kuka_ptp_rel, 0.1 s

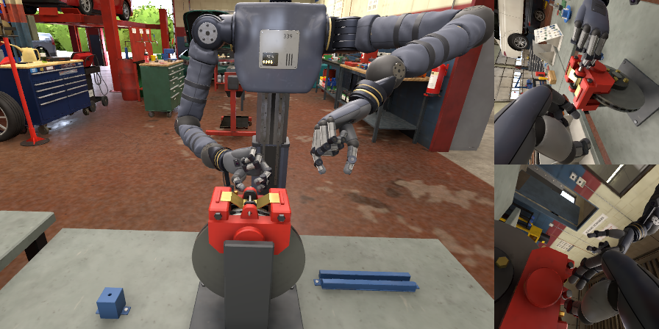R joints -2 18 -26 103 -42 11 -19, 549 -68 274, 100 3 -1, -2 96 26, 21, tips 15 29 125, 24 66 125, 7 64 125, -9 40 63, -21 40 56. L joints 96 45 -112 106 73 -25 -28, 581 99 339, 57 2 -82, -3 100 0, 20, tips 15 -22 124, 15 -71 126, 6 -43 74, -10 -40 66, -21 -39 60. Torso joints 843. Base. Camera 1110 -53 568, -92 -4 -40, -5 100 2

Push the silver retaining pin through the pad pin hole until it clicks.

R: PTP_REL {A1 -3.27, A2 1.41, A3 1.08, A4 3.36, A5 0.19, A6 -0.03, A7 -0.18}
R: GRIP(24.3)
R: SET_thumb({thumb_x -0.1, thumb_y -2.4, thumb_z 0.0})
R: SET_index({index_x 0.0, index_y 2.3, index_z 0.0})
R: SET_middle({middle_x 0.0, middle_y 3.3, middle_z 0.0})
R: SET_ring({ring_x 0.0, ring_y -1.0, ring_z 0.4})
L: PTP_REL {A1 -0.01, A2 -0.06, A3 -0.03, A4 -0.13, A5 0.16, A6 0.04, A7 -0.14}
